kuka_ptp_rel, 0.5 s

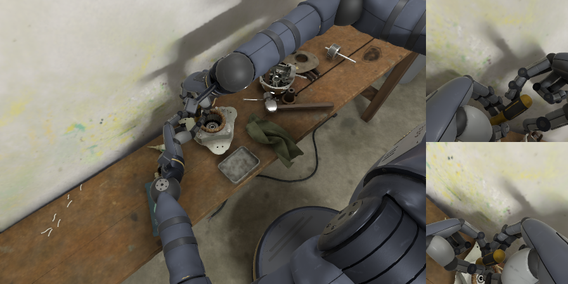R joints 86 -2 -93 87 48 -85 87, 529 138 192, 3 -1 -100, 100 8 3, 33, tips 15 23 124, 24 71 126, 7 71 125, -10 41 65, -21 40 59. L joints 10 42 -26 95 135 -27 -8, 537 142 149, 6 -100 -7, -100 -5 -3, 14, tips 15 -32 125, 24 -60 125, 6 -61 125, -10 -42 56, -22 -42 51. Torso joints 624. Base. Camera 137 405 783, 41 -33 -85, -66 -75 -3

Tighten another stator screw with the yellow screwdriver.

R: PTP_REL {A1 -0.37, A2 10.31, A3 1.50, A4 -1.36, A5 23.08, A6 29.55, A7 -61.13}
R: GRIP(33.1)
R: SET_ring({ring_x 0.0, ring_y -1.0, ring_z 0.7})
R: SET_little({little_x -0.4, little_y -1.1, little_z 0.8})
L: GRIP(0.0)
L: SET_thumb({thumb_x -1.0, thumb_y 0.3, thumb_z -0.8})
L: SET_ring({ring_x -0.2, ring_y -1.1, ring_z -0.2})
